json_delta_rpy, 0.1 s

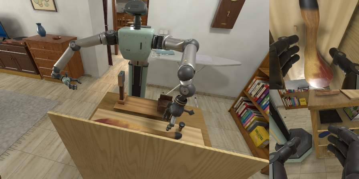R 352 -513 46, -2 95 -31, 100 2 -1, 55, tips 0 -37 145, 23 36 146, 0 36 147, -23 35 147. L 707 352 177, 15 -20 -97, 99 1 16, 62, tips 0 41 145, 23 -39 147, 0 -39 147, -23 -39 147. Base. Camera 1208 254 746, -79 -17 -59, -24 97 4

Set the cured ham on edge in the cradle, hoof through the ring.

{"right": {"position": {"x": 0.0, "y": -0.2, "z": -7.9}}, "left": {"position": {"x": -0.5, "y": 0.1, "z": -7.8}}}
